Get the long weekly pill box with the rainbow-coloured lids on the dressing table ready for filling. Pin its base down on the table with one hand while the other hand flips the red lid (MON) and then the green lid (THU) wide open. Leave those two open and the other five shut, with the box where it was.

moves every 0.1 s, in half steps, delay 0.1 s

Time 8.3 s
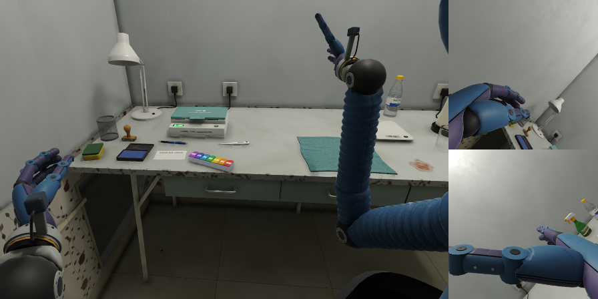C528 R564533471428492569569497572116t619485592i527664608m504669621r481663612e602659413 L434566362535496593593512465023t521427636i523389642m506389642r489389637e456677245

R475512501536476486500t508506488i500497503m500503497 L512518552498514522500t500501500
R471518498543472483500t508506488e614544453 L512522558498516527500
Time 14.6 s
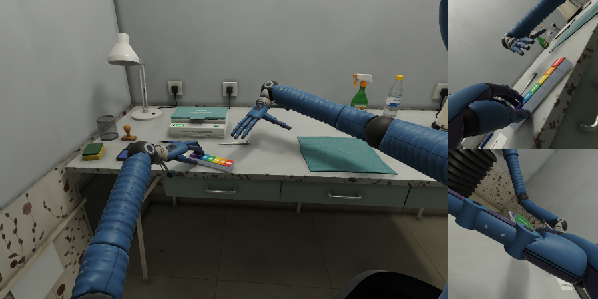C528 R531627511482596477442471424116t639503556i527661611m504673617r481663612e629593451 L467638478528587540444549433029t521427636i523383641m506383640r489388637e437628324

Li500515504m499513503
Lt501492496i500513503m500513503
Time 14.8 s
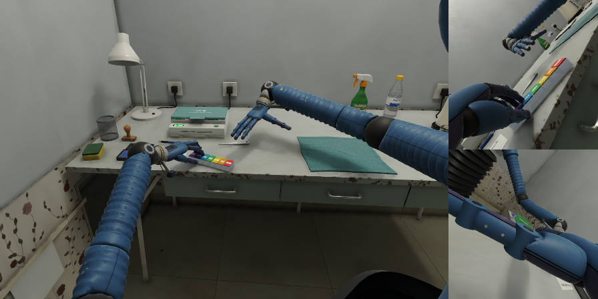C528 R532627511482596477442471424116t639503556i527661611m504673617r481663612e629593451 L467638478529587540444550433027t521427636i523385641m506384641r489388637e437628324

Li500513503m500513502
Lt501494497i500514503m500514502
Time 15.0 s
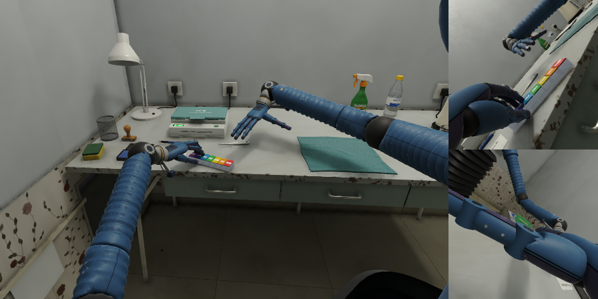C528 R532627511482596477442471424116t639503556i527661611m504673617r481663612e629593451 L467638479529587540445550433025t522426636i523386642m506385641r489388637e437628324

Li500515503
R501496498 Lt502496498m501514502
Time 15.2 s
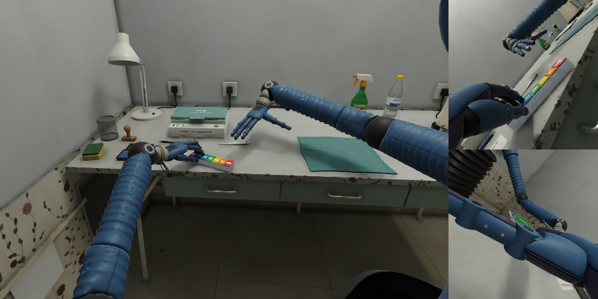C528 R532627511482596477442471424116t639503556i527661611m504673617r481663612e629593451 L467638479529587540445550433020t522421633i523387642m506386641r489388637e437628324

Lt502493495i500515503
Lt503490493
R499494498 L502522499t503487491
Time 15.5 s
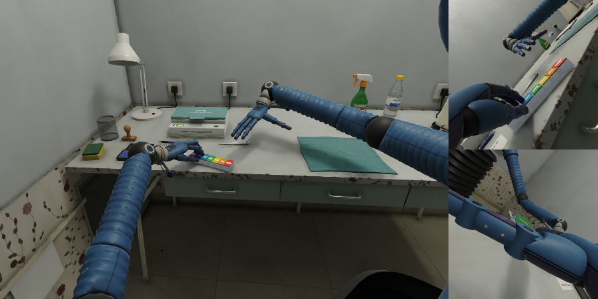C528 R532627511482596477442471424116t639503556i527661611m504673617r481663612e629593451 L467638479529587540445550433018t524419632i523387641m506385641r489388637e437628324

Lt503484488m500514502
Lt502482487i500515503m499514502
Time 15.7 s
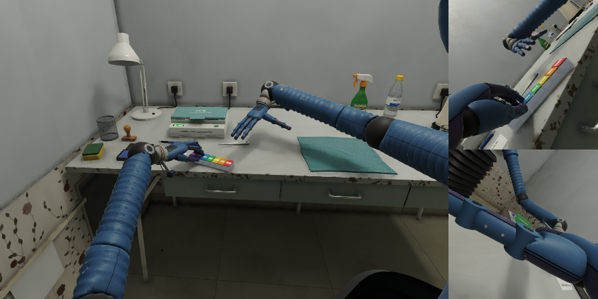C528 R532627511482596477442471424116t639503556i527661611m504673617r481663612e629593451 L467638479529587540445550433016t525417630i524386641m507384641r489388637e437628324

hold
Lt498503502i499506502m499508502
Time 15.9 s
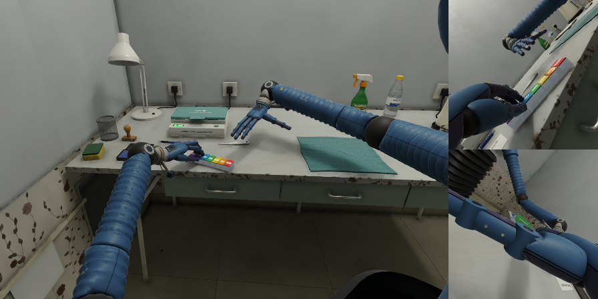C528 R531627511482596477442471424116t639503556i527661611m504673617r481663612e629593451 L467638478529587540445550433015t524414629i524385641m506383640r489388637e437628324

Lt498508504i499510503m500511503
L504518501t497511506i499513504m500512503r500501500
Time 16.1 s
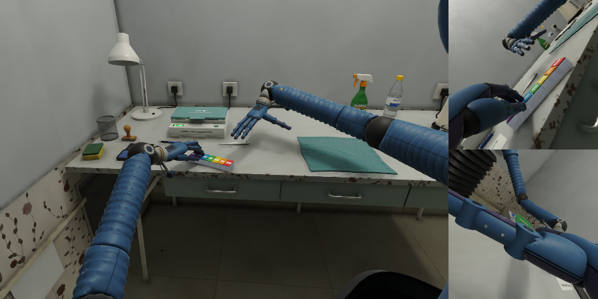C528 R532627511482596477442471424116t639503556i527661611m504673617r481663612e629593451 L467638478529587540444550433017t524415630i523384641m506383640r489388637e437628324

L504508501t498511506i499514504
L502498499t500501500i500515503m500512503
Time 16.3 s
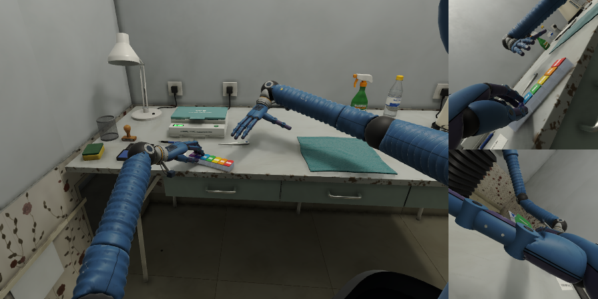C528 R532627511482596477442471424116t639503556i527661611m504673617r481663612e629593451 L467638479529587540444550433022t522422633i523385641m506385640r489388637e437628324

L502490499t502495498i500515503m500512503
L501482498t502493497i501514503m500512503
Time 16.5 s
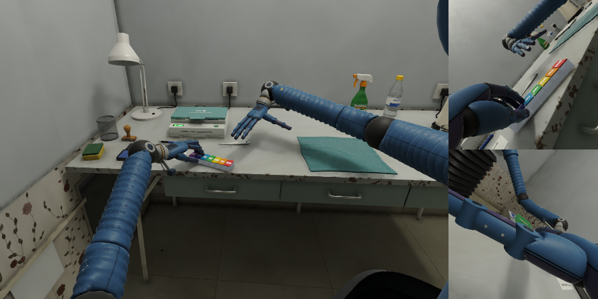C528 R532627512482596477442471424116t639503556i527661611m504673617r481663612e629593451 L467637479529587539444549433022t522425635i523388642m506387641r489389637e437627325

L504468501t502490494m501511502
L508460507t502486491i501505501m501506500e501466525
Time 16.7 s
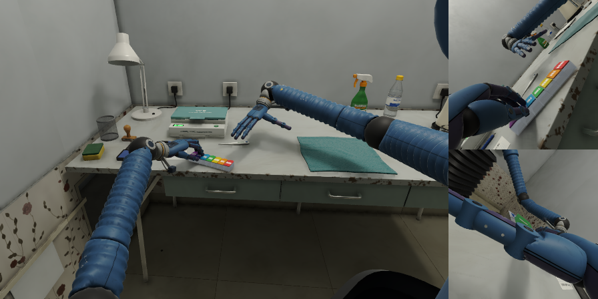C528 R532627512482596477442471424116t639503556i527661611m504673617r481663612e630593451 L467636479528588538444547432015t523423634i523394643m506392643r489389637e437626326

L515462513497502503500t501493496i500494499m500496499e506466529
L512472514497502503500t499505503i500490498m500492499
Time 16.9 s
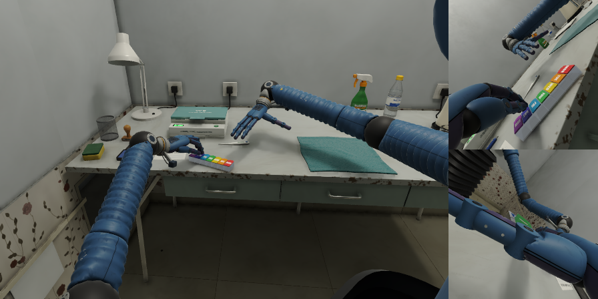C528 R531626511482596477442471424116t639503556i527661611m504673617r481663612e630593451 L468631480527589537443545431000t524412627i524400645m507399644r489389637e436623327

L510486509i499491498m500492499
L502492501t499507504m500495499
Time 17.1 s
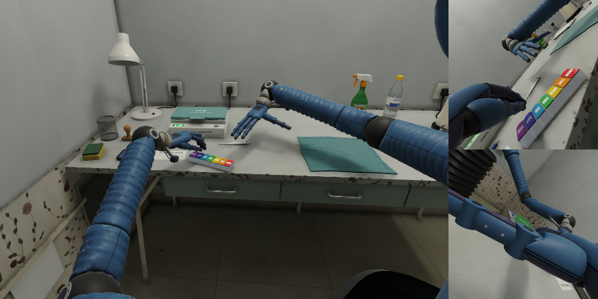C528 R532627511482596477442471424116t639503556i527661611m504673617r481663612e630593451 L470629482526590535442544431007t524415629i524393643m506393643r489389637e436620330

Lt500501501
hold
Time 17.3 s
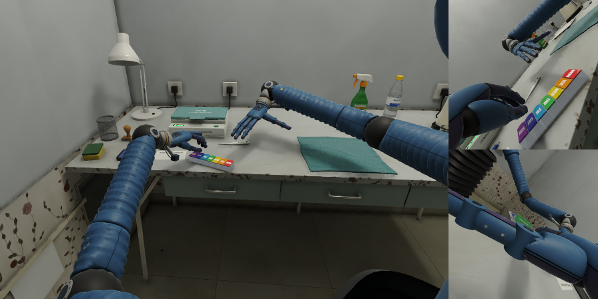C528 R532627512482596477442471424116t639503556i527661611m504673617r481663612e630593451 L470629482526590535442544431013t523418631i523390643m506390643r489389637e437619330

Lt500499500
Lt495527511i501510502m500515501r500514502
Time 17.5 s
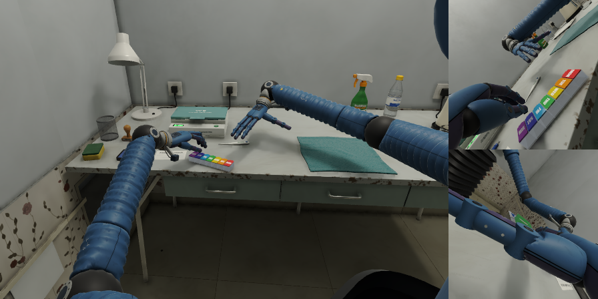C528 R532627511482596477442471424116t639503556i527661611m504673617r481663612e630593451 L470629482526590535442544431014t523418632i523390642m506389642r489389637e436619330

Lt495528511i501512502r500515502
Lt496523508i501511501m500515500r500514501
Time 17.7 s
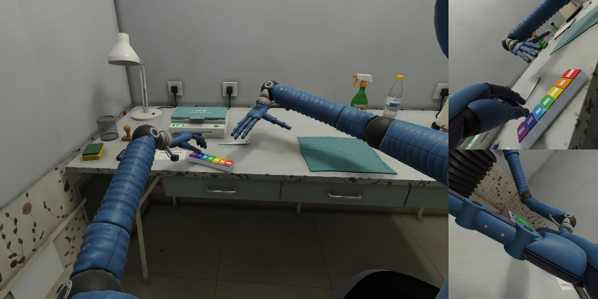C528 R532627511482596477442471424116t639503556i527661611m504673617r481663612e630593451 L470629482526590535442544431021t521432638i523395644m506398643r489397639e436619330

Lt498510502i500506500m500510499r500508499
Lt499505501i500505499r500506499
